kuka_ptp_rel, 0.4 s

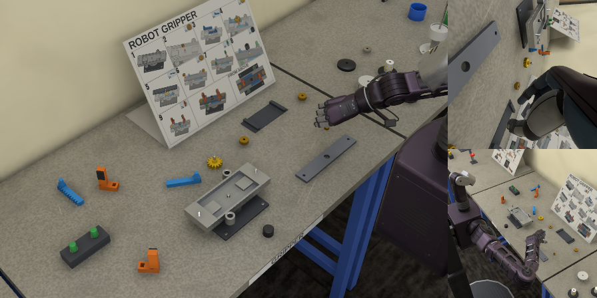R joints 43 79 -59 136 46 -34 -26, 438 -190 89, 69 -12 -71, 17 99 -1, 14, tips 12 21 104, 13 58 106, 5 36 62, -8 34 56, -18 33 50. Torso joints 647. Base. Camera -176 746 1046, 52 -50 -70, -69 -72 0

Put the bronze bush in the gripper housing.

PTP_REL {A1 -0.57, A2 7.94, A3 -2.36, A4 -6.56, A5 18.56, A6 11.18, A7 -19.71}
GRIP(13.8)
